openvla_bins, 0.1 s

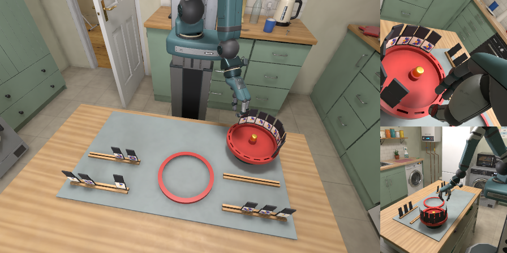R 191 -65 748, -2 69 72, 40 67 -63, 19, tips 15 30 124, 21 63 125, 5 64 125. Base. Camera 1479, 5 -69 -72

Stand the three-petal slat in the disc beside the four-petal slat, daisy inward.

111 135 121 127 132 135 44 127 131 127 128 126 127 129 127 127 128 128 128
